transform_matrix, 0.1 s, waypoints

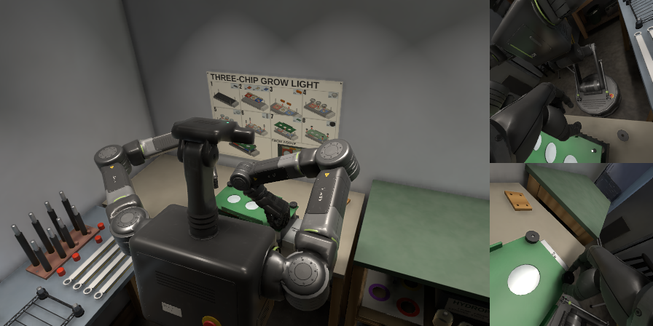R 402 -43 99, -1 0 -100, 13 -99 0, 13, tips 14 26 125, 15 65 126, 6 44 65, -10 42 58, -22 41 52. L 382 222 174, 0 0 -100, 87 50 0, 20, tips 15 -23 124, 15 -71 125, 6 -44 74, -10 -40 66, -21 -39 60. Base. Camera -393 -325 896, 76 37 -54, 39 -92 -7
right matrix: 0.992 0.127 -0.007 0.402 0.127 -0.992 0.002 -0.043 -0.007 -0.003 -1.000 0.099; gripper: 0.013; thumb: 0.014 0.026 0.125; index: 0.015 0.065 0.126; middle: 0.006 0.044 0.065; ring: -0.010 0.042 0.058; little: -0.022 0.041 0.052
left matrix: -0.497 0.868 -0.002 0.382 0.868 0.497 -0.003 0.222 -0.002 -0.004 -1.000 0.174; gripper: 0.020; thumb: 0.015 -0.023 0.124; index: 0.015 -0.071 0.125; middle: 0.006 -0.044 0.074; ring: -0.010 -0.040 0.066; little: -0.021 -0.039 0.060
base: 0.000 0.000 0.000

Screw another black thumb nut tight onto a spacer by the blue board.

right matrix: 0.991 0.131 -0.005 0.402 0.131 -0.991 0.003 -0.042 -0.004 -0.004 -1.000 0.099; gripper: 0.000; thumb: 0.017 0.034 0.124; index: 0.016 0.058 0.124; middle: 0.006 0.045 0.065; little: -0.021 0.040 0.053
left matrix: -0.505 0.863 -0.005 0.382 0.863 0.505 -0.003 0.221 0.000 -0.006 -1.000 0.174; gripper: 0.021; thumb: 0.015 -0.022 0.124; index: 0.015 -0.072 0.125; middle: 0.006 -0.044 0.073; ring: -0.010 -0.040 0.065
base: 0.001 0.000 0.000
